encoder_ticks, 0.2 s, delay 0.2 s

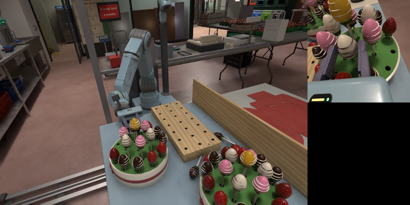R joints 17 27 -24 116 113 70 17, 610 -255 151, 99 1 -15, 1 -100 0, 40. Torso joints 350. Base. Camera 1153 -314 556, -83 26 -50, 34 94 -7
2244,2361,1780,3366,3334,2841,2239,40,350,0,0,2048

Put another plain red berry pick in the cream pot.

2249,2319,1773,3380,3305,2824,2267,40,350,0,0,2048
